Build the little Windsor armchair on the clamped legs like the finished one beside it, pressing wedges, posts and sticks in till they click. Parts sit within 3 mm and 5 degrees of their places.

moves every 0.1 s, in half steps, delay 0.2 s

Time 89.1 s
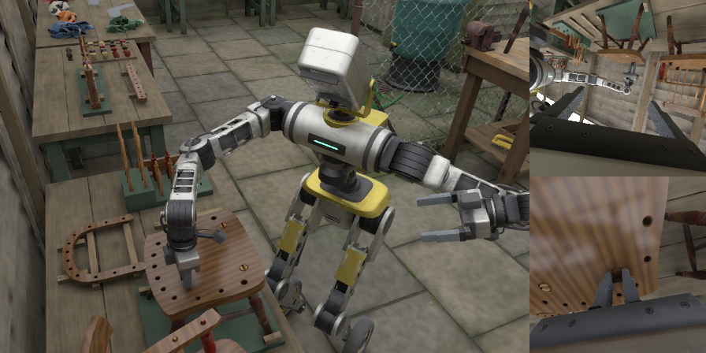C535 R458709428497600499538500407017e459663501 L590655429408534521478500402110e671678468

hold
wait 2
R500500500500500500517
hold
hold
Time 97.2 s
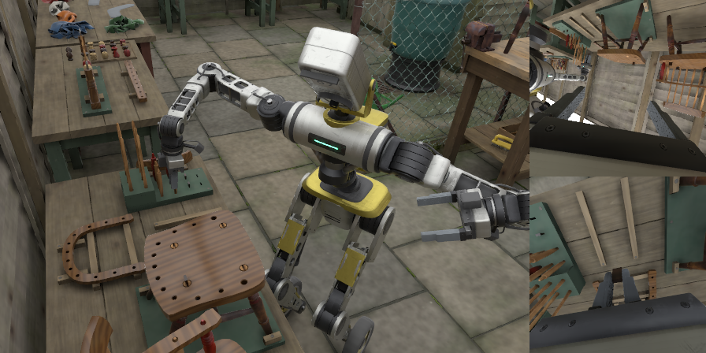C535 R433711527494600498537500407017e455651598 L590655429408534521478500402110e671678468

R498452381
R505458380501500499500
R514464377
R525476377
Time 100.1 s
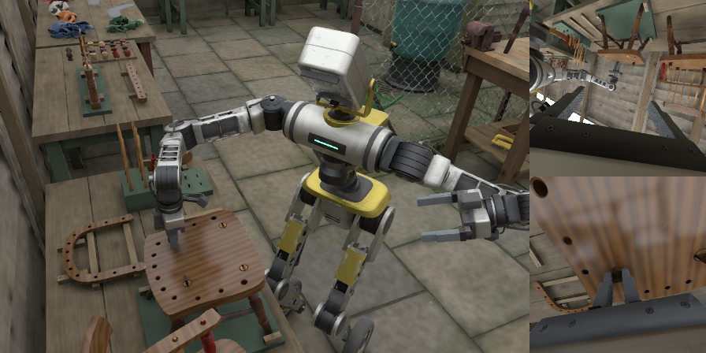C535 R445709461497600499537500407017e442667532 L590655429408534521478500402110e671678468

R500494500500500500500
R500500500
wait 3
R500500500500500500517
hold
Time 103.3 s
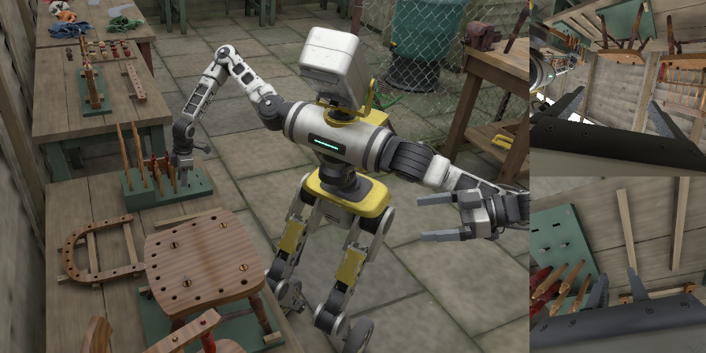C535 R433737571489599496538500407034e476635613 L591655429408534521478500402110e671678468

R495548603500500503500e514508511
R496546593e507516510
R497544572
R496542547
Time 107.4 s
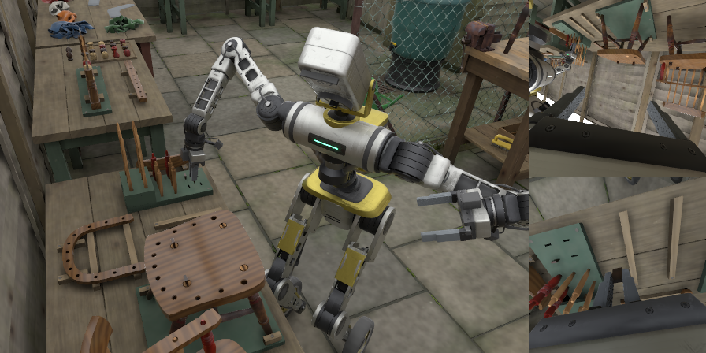C535 R446728563491600497537501407017e480631614 L591655429408534521478500402110e671678468

R538434392501500496500
R538434392500500494500
R538434392
R541434392499500496500
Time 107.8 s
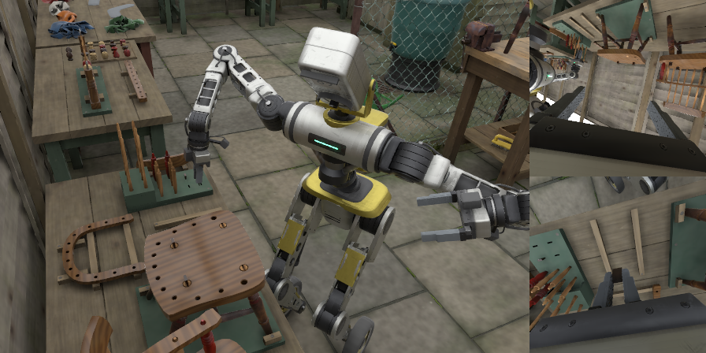C535 R453713539493600498537501407017e466641607 L591655429408534521478500402110e671678468

R541438389500500494500
R542444388501500496500e414588339
R546458383501500496500e439560321
R550470379e463518325
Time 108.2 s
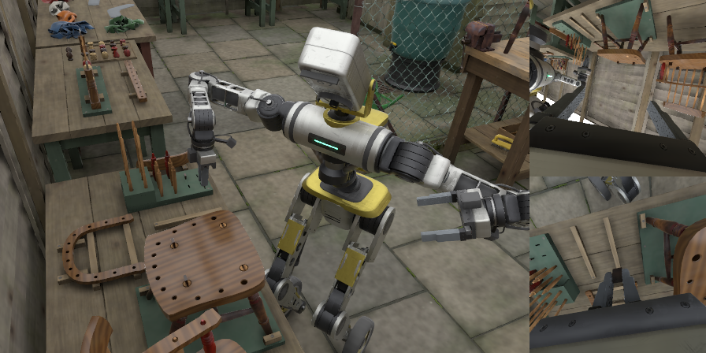C535 R461698516496600498537500407017e445660581 L590655429408534521478500402110e671678468

R552484378e482480346
R553494379e498458364
R553500379e512452373
R552502378e524470375
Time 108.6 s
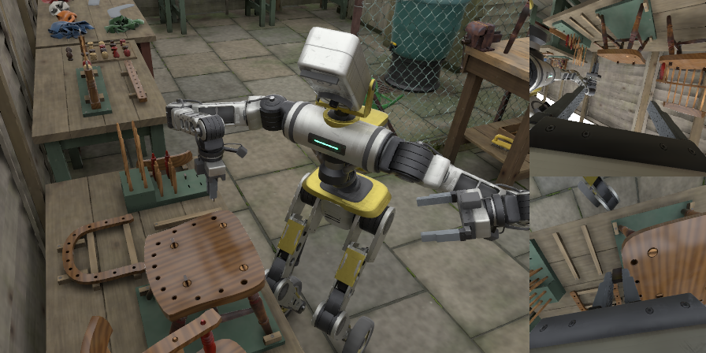C535 R471693489497600499537501407017e439658546 L590655429408534521478500402110e671678468

R552504378e541486378
R553504379e548494388
R551504382e556496396
R548506390e561492409
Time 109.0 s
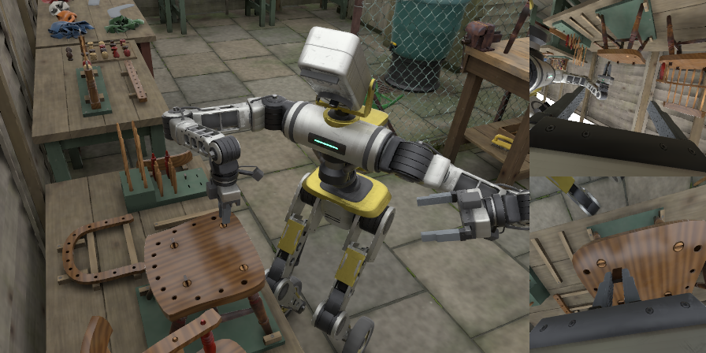C535 R482693462497600500537501407017e447653518 L590655429408534521478500402110e671678468

R537514413e551496433
R527520440e539506454
R516524466
R508524486
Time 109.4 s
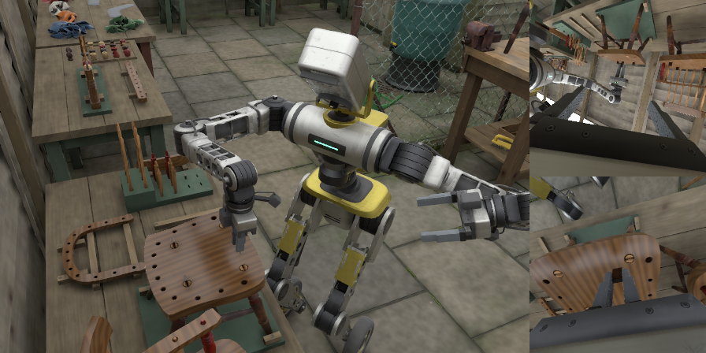C535 R491694441497600499537501407017e458653502 L591655429408534521478500402110e671678468

R501516496
R500508500
hold
hold
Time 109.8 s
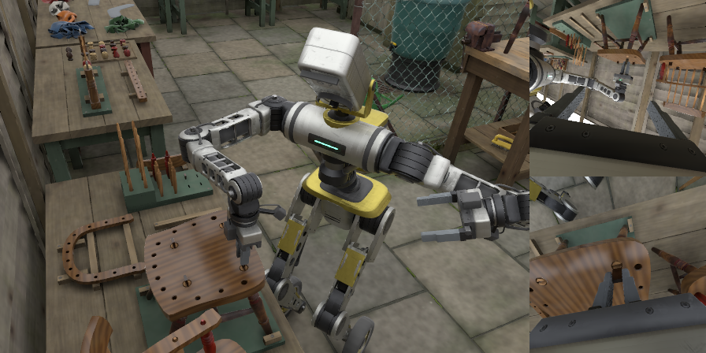C535 R493699438497600499537500407017e459654501 L590655429408534521478500402110e671678468

hold
R499510501
R500518503
R503522503
R503522503
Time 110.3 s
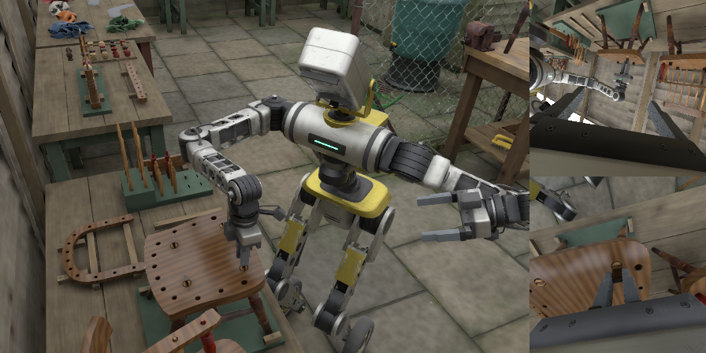C535 R493700438497600499537500407017e459656501 L591655429408534521478500402110e671678468

R501524501
R501522499
R501520501
R503528503
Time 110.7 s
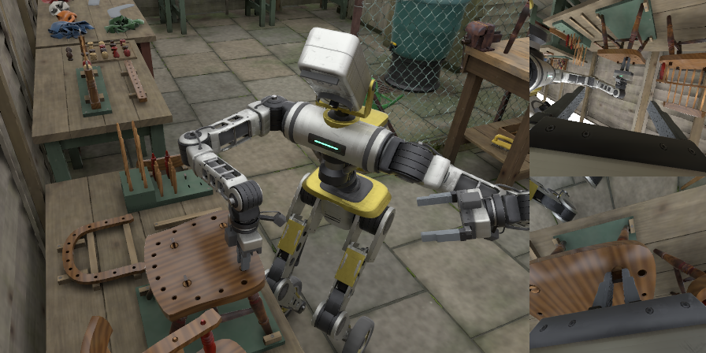C535 R493705439497600498537500407017e458658501 L591655429408534521478500402110e671678468

R503532503
R503530503504500499500
R501514501
R499498501
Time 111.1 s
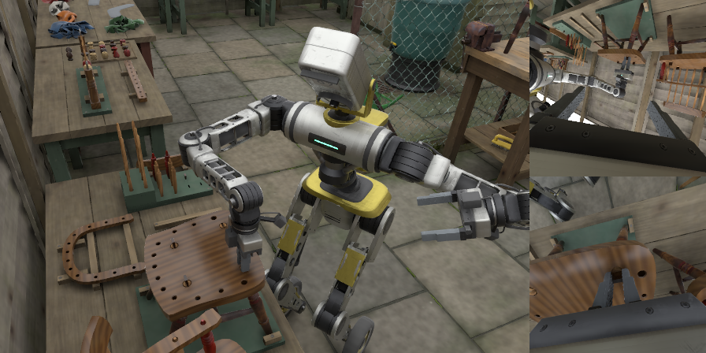C535 R493705439496600497537499407017e458658501 L591655430408534521478500402110e671678468

R499494501
hold
hold
hold
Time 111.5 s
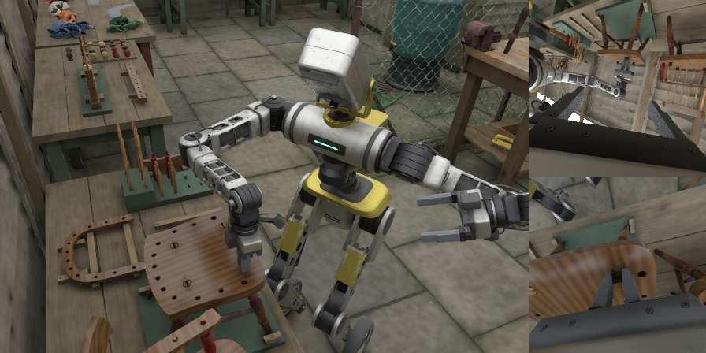C535 R493705438497600499537500407017e459658501 L591655429408534521478500402110e671679468

R500500500500500500500
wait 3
R500500500500500500517
hold
hold
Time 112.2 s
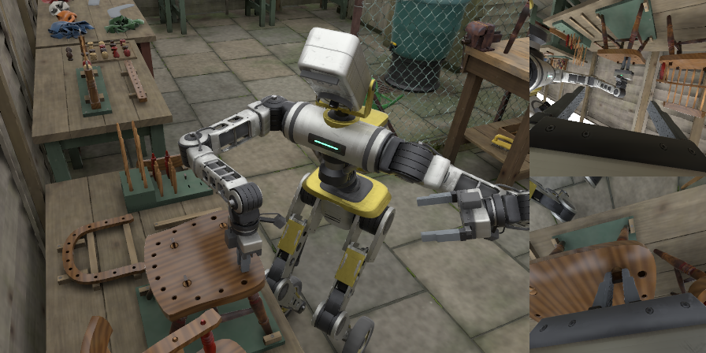C535 R493705438497600499537500407017e459658501 L591655429408534521478500402110e671678468

hold
R499498501
R496478507
R490454516
R475458548
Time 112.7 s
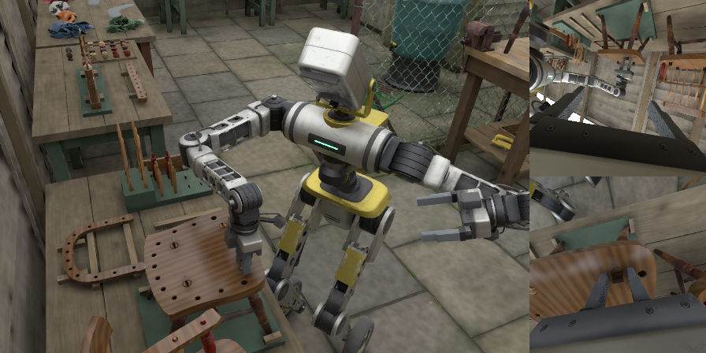C535 R493704439497600499537500407034e458657502 L590655429408534521478500402110e671678468

R457480587
R449494610501500501500
R449498615
R449498615501500501500e447496615
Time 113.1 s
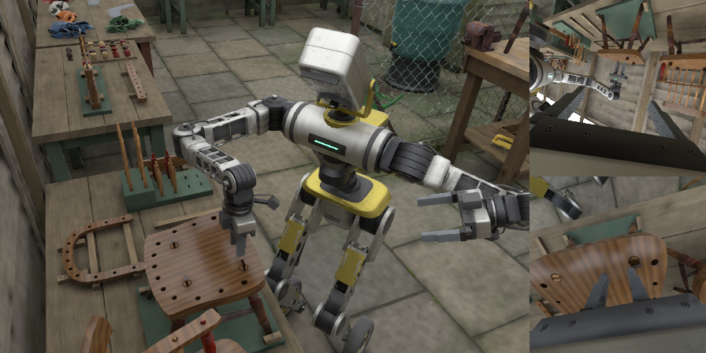C535 R486697453497600498537500407034e448656516 L590655429408534521478500402110e671678468

R448498617e458498621
R449498618500500503500e468498631
R448502617
R449508615
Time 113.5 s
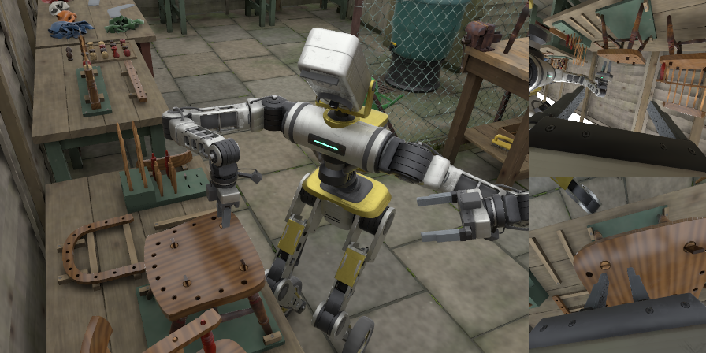C535 R476697478495600498537500407034e439656543 L591655429408534521478500402110e671678468

R452516615501500501500
R454526614
R455536612500500503500
R456544611
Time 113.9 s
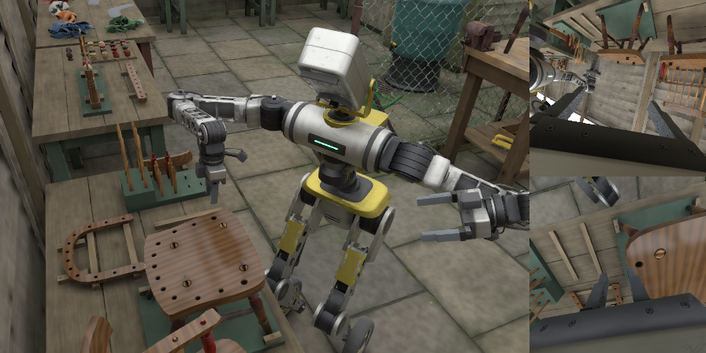C535 R466699504494600497537500407034e443656575 L590655429408534521478500402110e671678468

R458548610
R459550608500500503500e597472619
R459552608e602470599
R459552608e602468582
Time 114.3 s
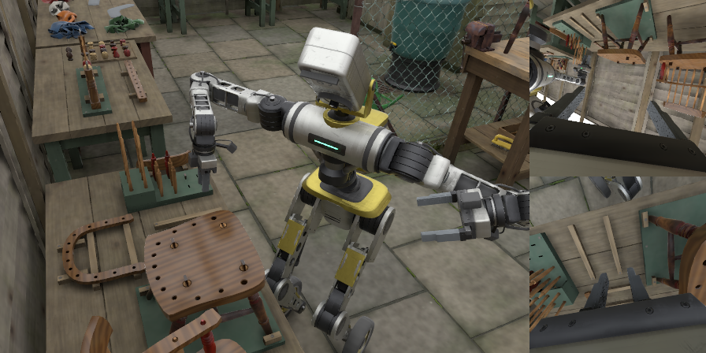C535 R457709529493600497537500407034e462651605 L591655429408534521478500402110e671679468

R458550610500500503500e594468558
R459550608e584474545
R459550608500500503500e570480531
R459552608e554486522
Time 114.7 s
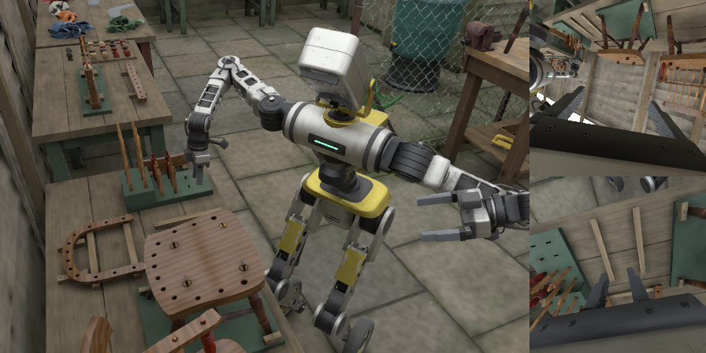C535 R449721553491600496537500407034e483645619 L591655429408534521478500402110e671678468

R461552607500500503500e538492512
R459550605e526498508
R461550607e520508508
R459550608500500503500
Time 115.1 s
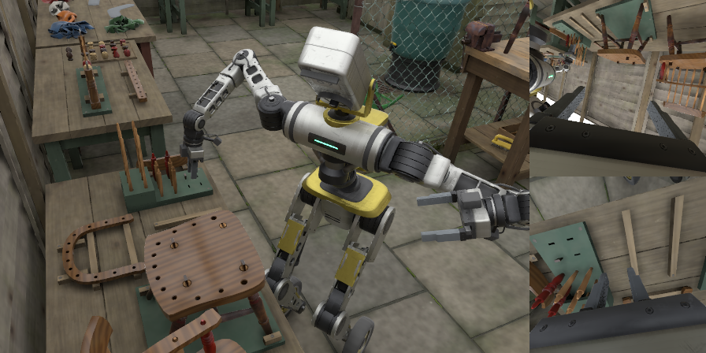C535 R440732577490599496537500407034e492643622 L591655429408534521478500402110e671678468

R459550605
R461548601500498503500
R465548594e493538502
R473546574e492540500
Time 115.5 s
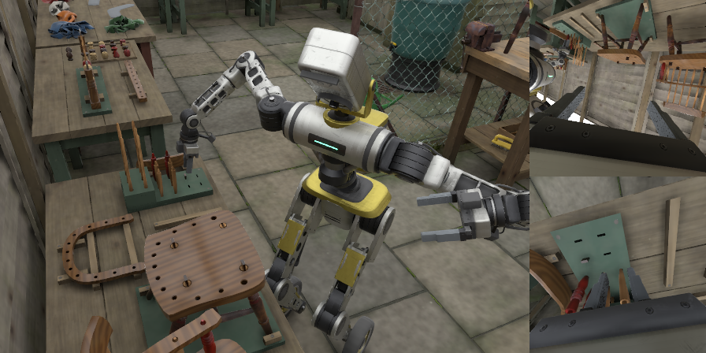C535 R432744600489599495537500407034e493647623 L591655429408534521478500402110e671678468

R481542548e486536497
R489532526501500501500
R495522511
R499514504
